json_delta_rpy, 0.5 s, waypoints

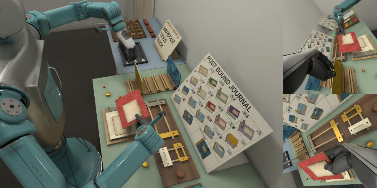R 474 -176 120, -22 95 -21, 36 -12 -92, 0, tips 15 39 124, 22 53 125, 4 54 125. L 493 111 208, 0 0 -100, -57 82 0, 6, tips 15 -36 125, 21 -57 125, 4 -57 125. Base. Camera 368 -622 781, 17 65 -74, 97 -25 1

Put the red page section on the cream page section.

{"right": {"position": {"x": -56.4, "y": -1.9, "z": -15.9}, "rotation": {"roll": -2.0, "pitch": 21.1, "yaw": -1.4}, "thumb": {"thumb_x": 6.2, "thumb_y": 35.0, "thumb_z": -19.3}, "index": {"index_x": -3.1, "index_y": -24.0, "index_z": -13.1}, "middle": {"middle_x": 0.7, "middle_y": -12.2, "middle_z": -6.5}}, "left": {"position": {"x": -0.1, "y": -0.1, "z": 0.1}, "thumb": {"thumb_x": -0.2, "thumb_y": -0.1, "thumb_z": 0.5}, "index": {"index_x": 0.5, "index_y": -0.3, "index_z": -0.3}, "middle": {"middle_x": 0.0, "middle_y": -0.1, "middle_z": -0.3}}, "base": {"forward": 0.0, "left": 0.1, "turn_left": 0.0}}
